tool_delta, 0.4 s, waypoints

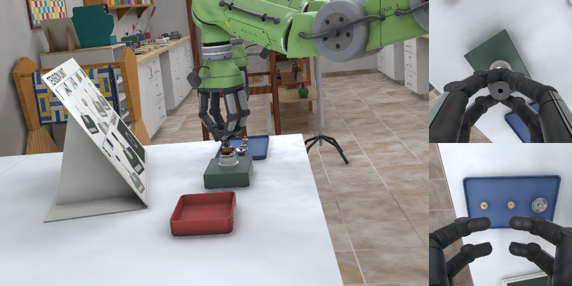R 33 242 1366, 0 100 0, -13 0 -99, 20, tips 18 -18 130, 18 18 130, -18 18 130, -18 -19 131. L -3 251 1115, 0 100 0, -77 0 64, 0, tips 19 6 146, 18 -6 146, -18 -7 146, -18 6 145. Base. Camera 1262, -2 24 97, 99 10 0

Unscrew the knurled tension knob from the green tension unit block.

R500500500500500500501t500500500i500499500m500499500r500500499 L501501499500501398500t500491496i500512494m500512494r500489494 B500500500
